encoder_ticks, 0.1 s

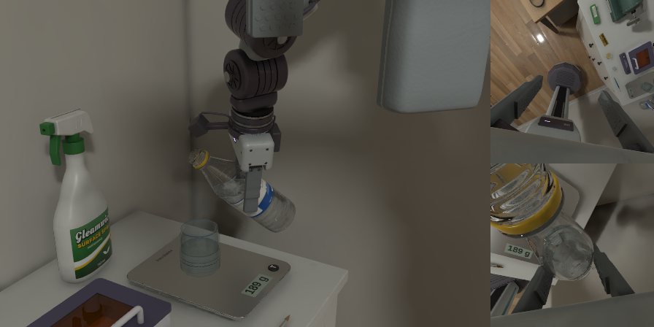R joints -10 119 -31 104 -49 4 108, 294 -648 117, -1 -25 -97, -5 -97 25, 59. L joints 163 -6 -141 82 -31 79 -171, 446 -5 483, 0 0 -100, 0 -100 0, 104. Torso joints 653. Camera 522 165 508, -25 -90 -37, -96 27 0
1940,3397,1698,3229,1494,2099,3278,59,3905,1976,440,2985,1699,2947,97,104,653

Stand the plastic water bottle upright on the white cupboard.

2063,3391,1608,3205,1568,2116,3238,51,3905,1976,441,2988,1699,2944,98,104,654
